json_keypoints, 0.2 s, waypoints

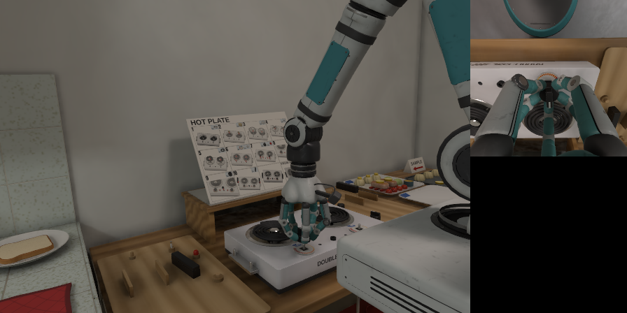R 402 70 114, 0 0 -100, 80 60 0, 27, tips 0 -20 145, 20 -6 146, 13 18 146, -13 18 146, -19 -6 146. Base. Camera -159 554 446, 87 -47 -18, -48 -87 -5
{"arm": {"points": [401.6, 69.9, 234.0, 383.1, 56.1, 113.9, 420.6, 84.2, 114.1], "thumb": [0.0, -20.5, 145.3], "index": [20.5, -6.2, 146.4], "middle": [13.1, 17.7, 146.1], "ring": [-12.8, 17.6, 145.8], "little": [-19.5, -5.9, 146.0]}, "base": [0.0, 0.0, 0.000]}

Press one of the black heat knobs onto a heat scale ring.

{"arm": {"points": [401.9, 67.8, 230.6, 388.9, 58.4, 110.6, 415.1, 77.4, 110.7], "thumb": [0.0, 2.3, 130.6], "index": [-14.4, 2.5, 120.3], "middle": [-9.5, -9.5, 121.1], "ring": [9.7, -7.8, 122.7], "little": [13.5, 4.5, 121.2]}, "base": [0.1, 0.1, 0.000]}
